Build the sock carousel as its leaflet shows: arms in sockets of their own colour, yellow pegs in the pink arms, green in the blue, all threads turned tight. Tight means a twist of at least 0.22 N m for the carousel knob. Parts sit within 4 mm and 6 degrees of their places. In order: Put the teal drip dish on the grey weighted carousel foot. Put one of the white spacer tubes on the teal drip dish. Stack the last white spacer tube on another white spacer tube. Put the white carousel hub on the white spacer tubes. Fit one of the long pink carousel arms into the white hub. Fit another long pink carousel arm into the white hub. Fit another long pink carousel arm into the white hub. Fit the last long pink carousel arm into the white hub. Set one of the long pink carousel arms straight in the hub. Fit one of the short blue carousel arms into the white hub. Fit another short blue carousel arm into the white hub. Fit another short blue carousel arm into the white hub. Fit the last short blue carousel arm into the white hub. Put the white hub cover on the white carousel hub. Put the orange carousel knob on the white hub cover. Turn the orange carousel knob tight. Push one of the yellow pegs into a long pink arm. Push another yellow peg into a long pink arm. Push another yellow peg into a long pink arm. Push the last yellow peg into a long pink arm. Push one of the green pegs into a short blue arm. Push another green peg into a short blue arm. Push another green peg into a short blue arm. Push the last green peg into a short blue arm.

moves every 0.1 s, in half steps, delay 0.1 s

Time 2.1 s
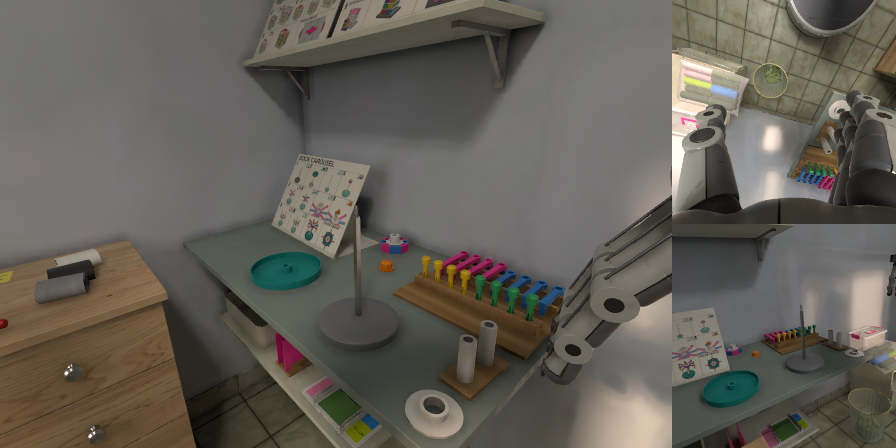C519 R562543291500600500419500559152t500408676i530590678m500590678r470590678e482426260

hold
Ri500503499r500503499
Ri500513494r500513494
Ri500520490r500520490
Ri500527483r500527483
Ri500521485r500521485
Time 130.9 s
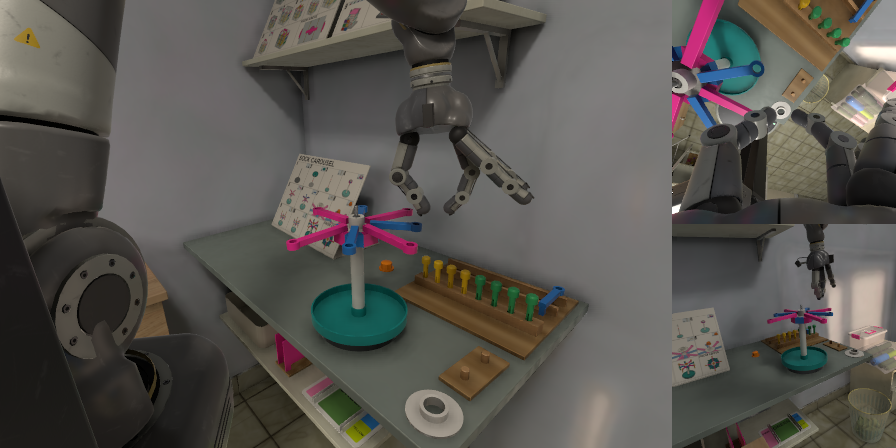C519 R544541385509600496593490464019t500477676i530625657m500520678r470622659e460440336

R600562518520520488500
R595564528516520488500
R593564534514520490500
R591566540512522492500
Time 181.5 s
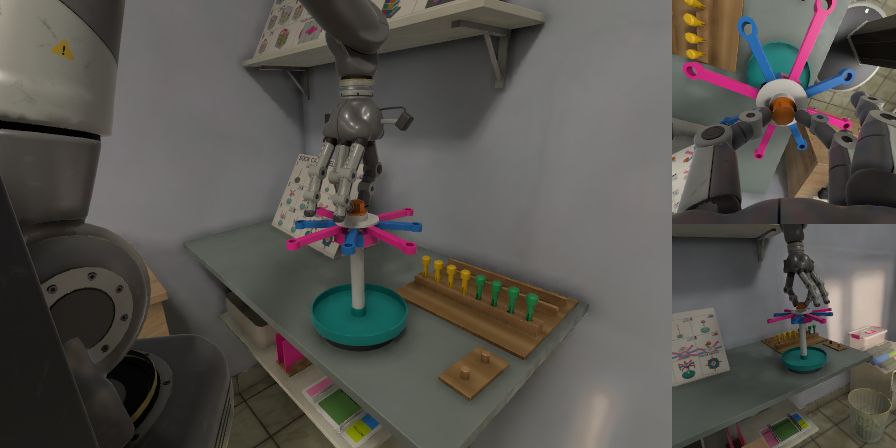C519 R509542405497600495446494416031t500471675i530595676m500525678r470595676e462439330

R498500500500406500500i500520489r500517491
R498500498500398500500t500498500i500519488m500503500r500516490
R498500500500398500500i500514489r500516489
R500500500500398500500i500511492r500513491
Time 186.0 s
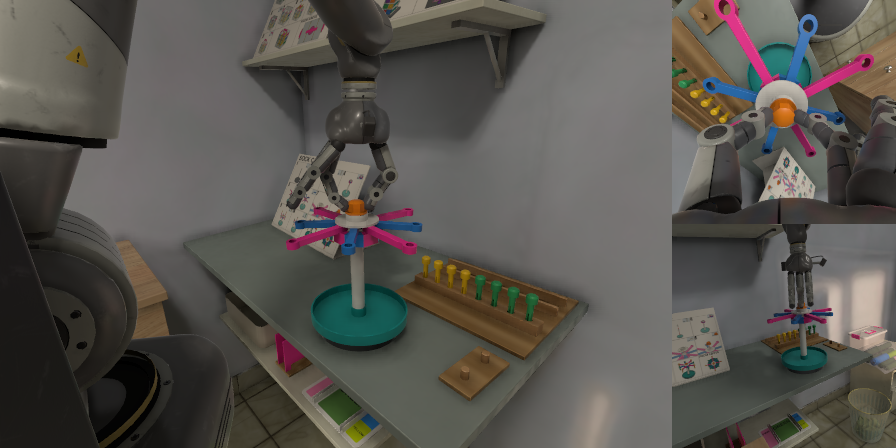C519 R509543405495600499400495496023t500475675i530614666m500521677r470612668e469439324

R498498500500578500500i500492505
R498498500500592500500i500492505r500497502
R498498500500596500500i500492505r500497502
R498498500500594500500i500493504
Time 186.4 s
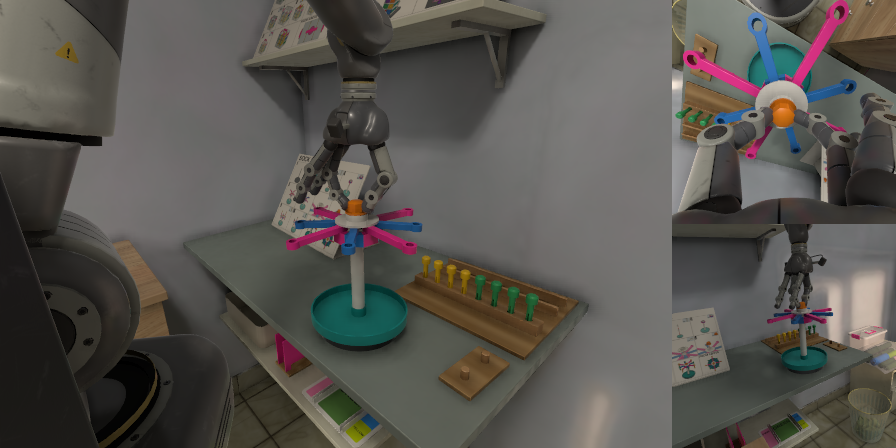C519 R509543405496600502417495555023t500475675i530604672m500521677r470608670e467438324

R498498500500592500500
R498500500500594500500
R498500500500594500500
R498500500500590500500i500498501e496498494
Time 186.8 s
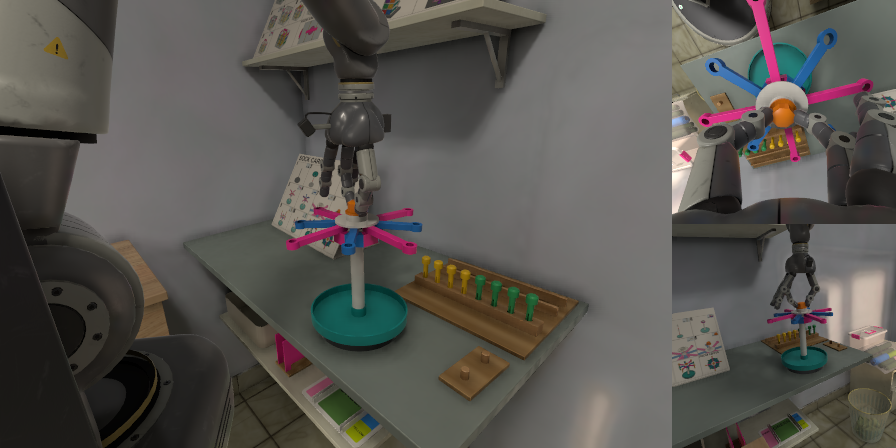C519 R509543405498600504475495597023t500475675i530599675m500521677r470607671e464438323

R498500500500588500500
R498500500500588500500
R498500500500590500500
R498500500500590500500
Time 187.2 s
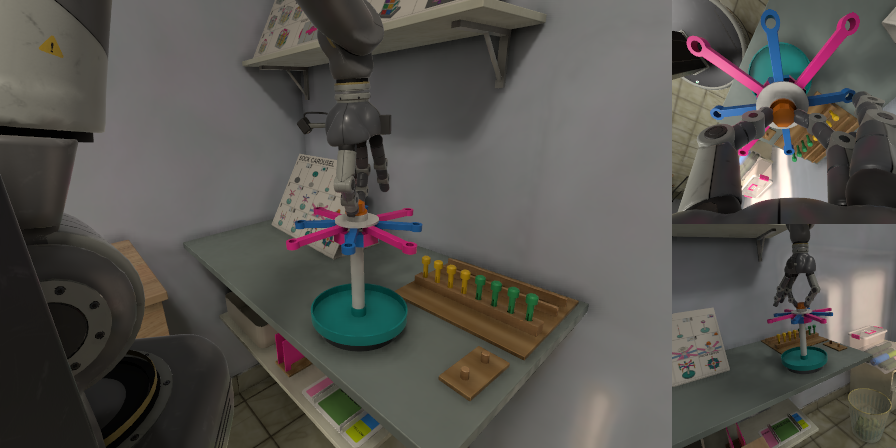C519 R509543405502600505543495590023t500475675i530597676m500521677r470607671e463437323

R498500500500588500500
R498500500500588500500
R500500500500592500500
R500500502500594500500
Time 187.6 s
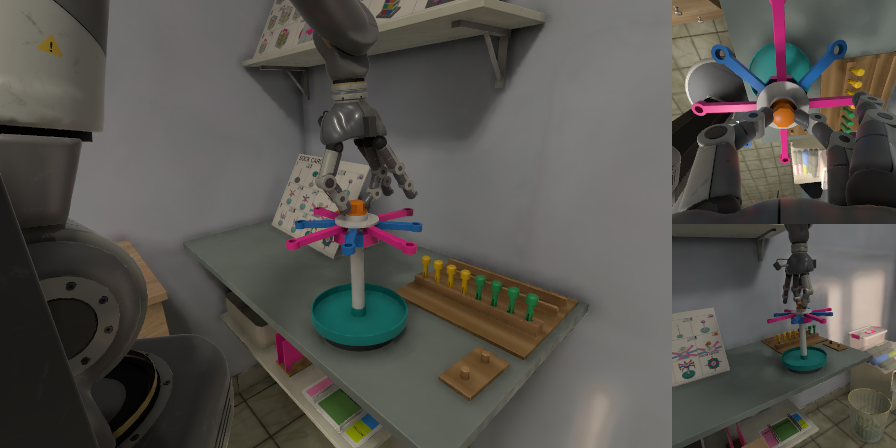C519 R509543405504600503591495542023t500475675i530597676m500521677r470607671e461437324

R500500502500594500500
R500500500500592500500
R500500500500594500500
R500500500500596500500
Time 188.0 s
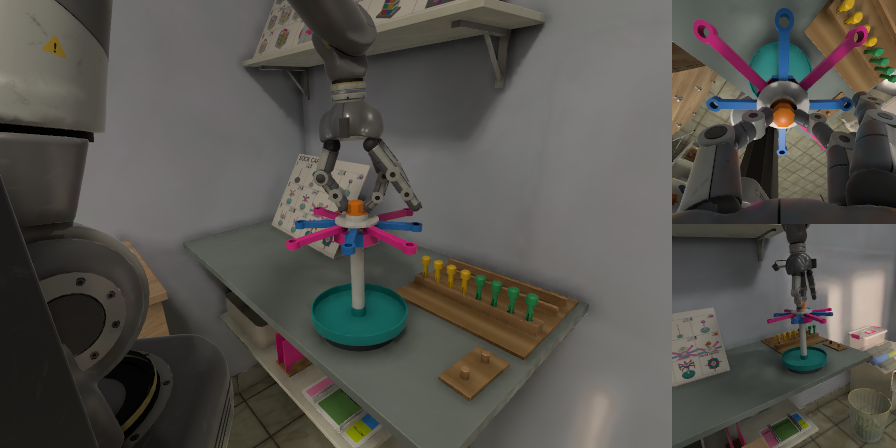C519 R509543405505600499595495470023t500475675i530597676m500521677r470607671e461438326

R500500500500596500500
R500500500500596502500
R500500500500598500500e508504508
R500500500498600500500
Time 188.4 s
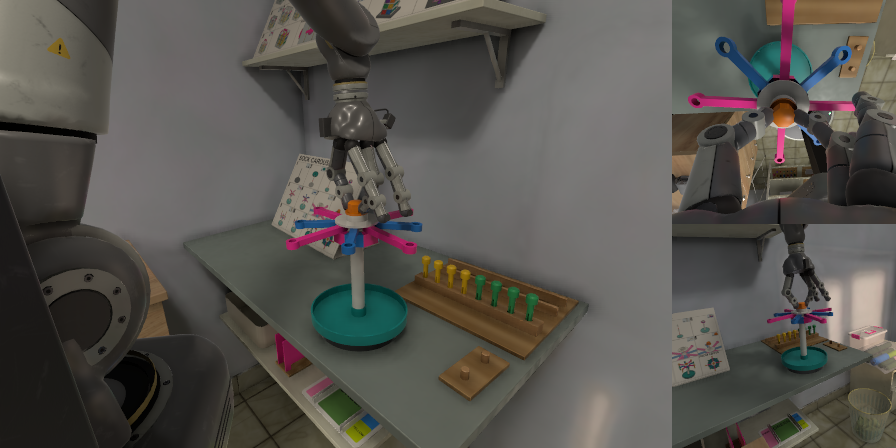C519 R509543405502600496549496413023t500475675i530597676m500521677r470607671e461438328

R500500500500602500500
R498500500500602500500
R500500500500600500500
R500500500500588500500
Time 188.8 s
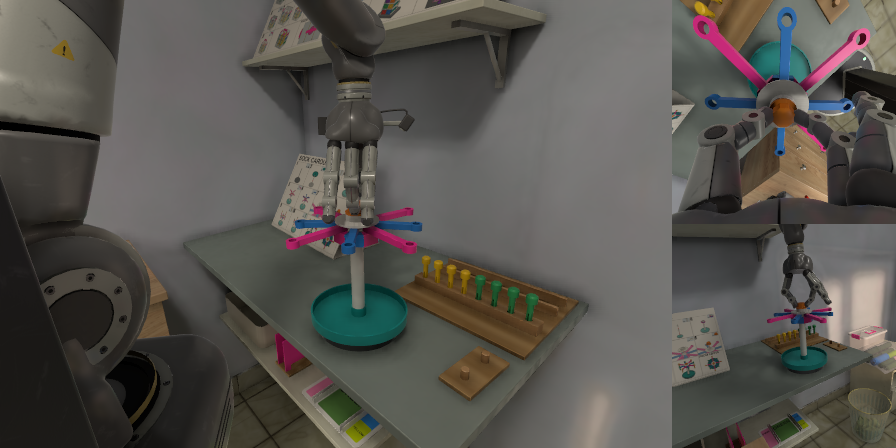C519 R509543405499600495473495404023t500475675i530597676m500521677r470607671e462439330

R498500500500570500500
R498500500500540500500
hold
hold
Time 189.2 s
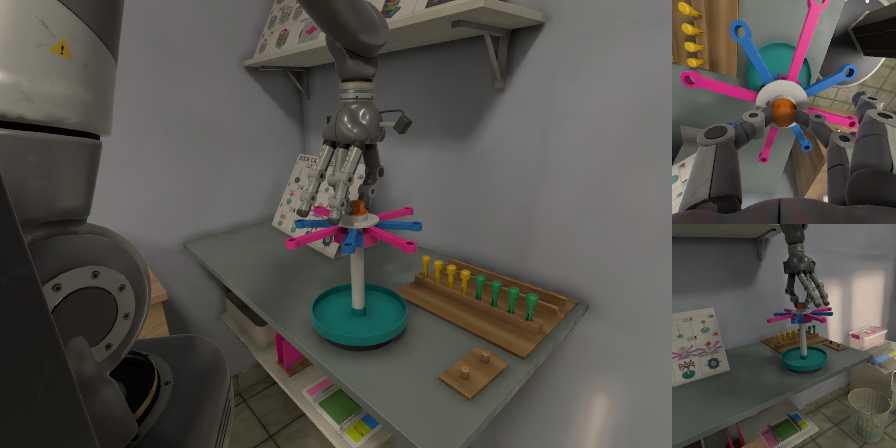C519 R509543405497600496435495424023t500475675i530597676m500521677r470607671e461439331

R498498500t500520492m500469486
Rt500507498m500489497
R498496500t500499500m500501500
R498496500500496500500t500498500m500502500
R500498500500474500500t500498500m500502500
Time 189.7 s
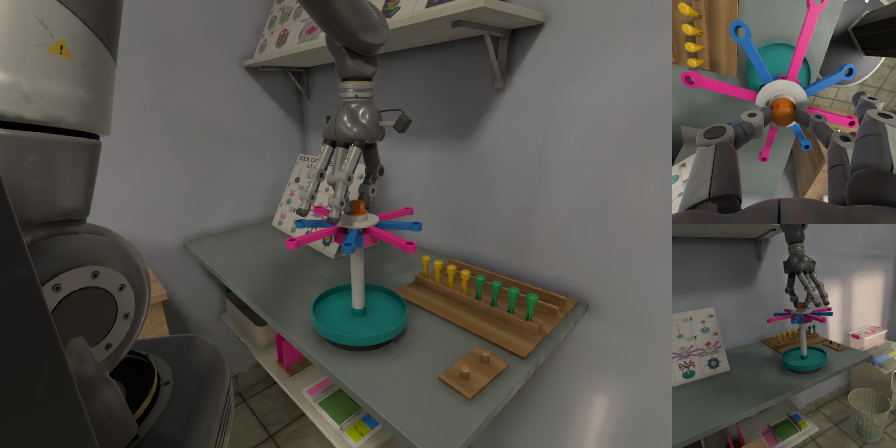C519 R509543405497600496435495424027t500472676i530597676m500523678r470607671e461439330

R500498500500448500500t500497500m500503500
R500498500500424500500t500495500i500513492m500507500r500509494
R500500500500406500500t500495500i500517490r500513490
R500500500500398500500t500498500i500516490m500504500r500513490
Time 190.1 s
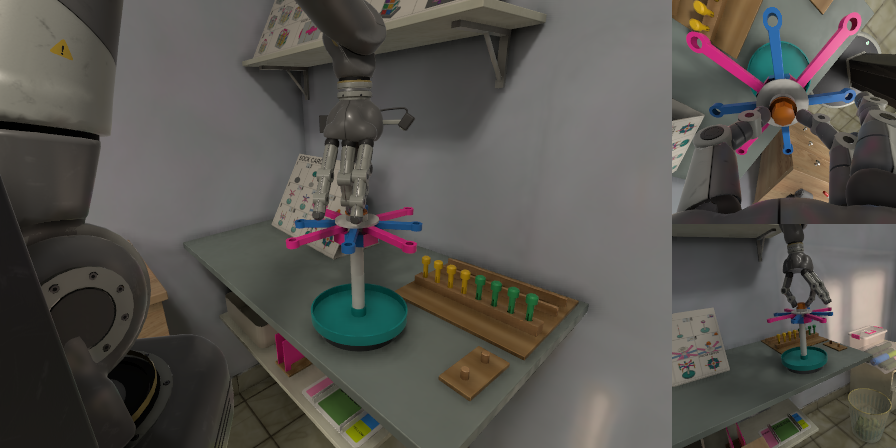C519 R509543405499600495476495403037t500468676i530603672m500528678r470611668e461439330

R500500500500398500500i500515489m500501500r500509492
R502500500500398500500i500511491r500506495
R500500500500398500500i500508493
R500500500500400500500i500504496r500502498
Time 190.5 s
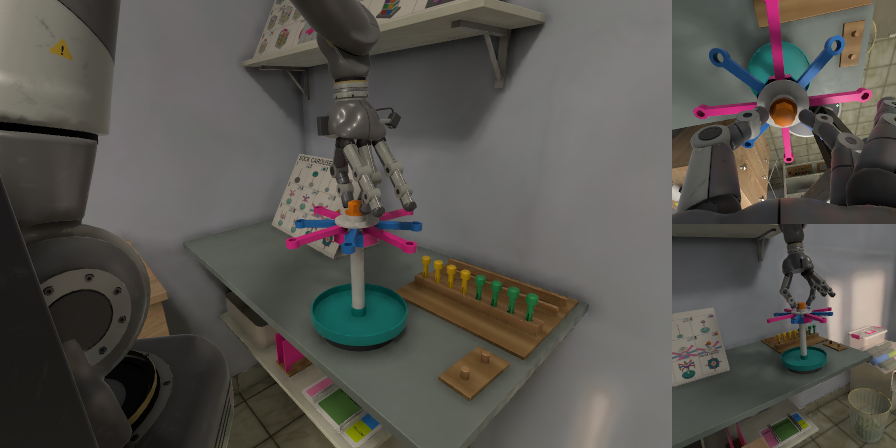C519 R509543405503600496553495415040t500467676i530621660m500531678r470623658e461439329

R500500500500402500500i500502498
R500500500500404502500r500501499
R500500500500406502500r500504496
R500500500502408500500i500501500e506496484
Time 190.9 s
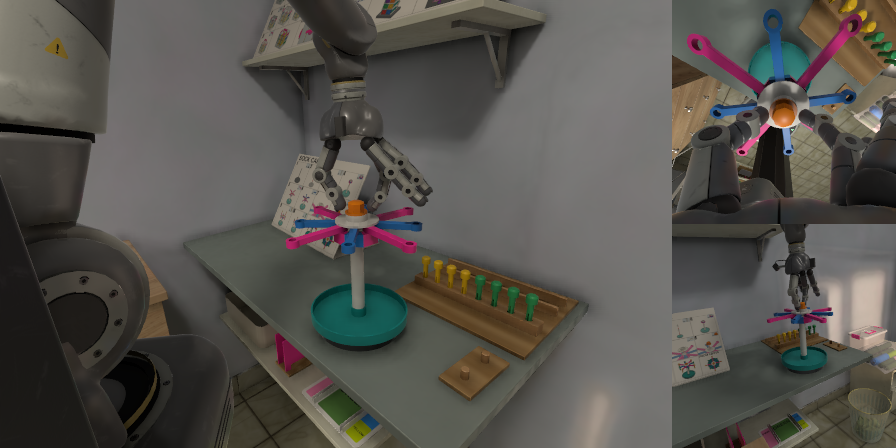C519 R510543406504600499597495475040t500467676i530624657m500531678r470622660e461438327

R498500498502408500500
R500500498500408500500r500504496
R500500500500408500500
R500500502500410500500
